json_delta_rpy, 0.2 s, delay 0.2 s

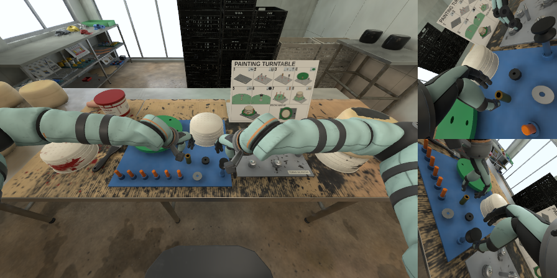R 407 -52 993, 0 0 -100, 88 47 0, 48, tips 13 9 105, 20 69 105, 6 70 105. L 467 84 944, 0 0 -100, -88 47 0, 36, tips 12 -15 104, 20 -64 106, 6 -64 105. Base. Head 0 40. Camera 146 0 1364, 67 0 -74, 0 -100 0

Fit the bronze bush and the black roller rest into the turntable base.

{"right": {"position": {"x": 0.0, "y": 0.1, "z": -16.4}}, "left": {"position": {"x": 0.0, "y": -0.8, "z": -10.9}}}
